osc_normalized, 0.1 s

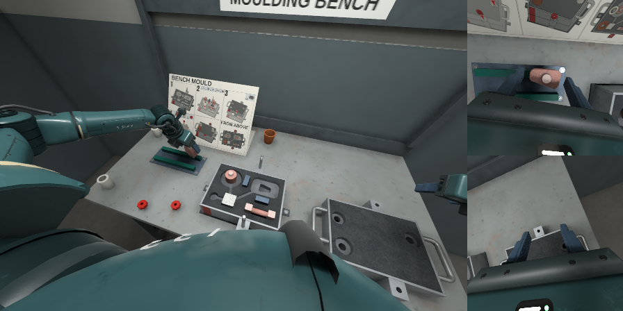R 460 -382 214, 56 -8 -82, -14 -99 0, 58. L 517 367 79, 34 -6 -94, -16 -99 0, 78. Base. Camera 104 26 581, 63 22 -74, 33 -95 0

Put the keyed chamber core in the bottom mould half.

[0.000, 0.000, 0.000, 0.000, 0.000, 0.000, -0.06, 0.004, -0.003, -0.019, 0.000, 0.000, 0.000, -0.42, 0.000, 0.000, 0.000]
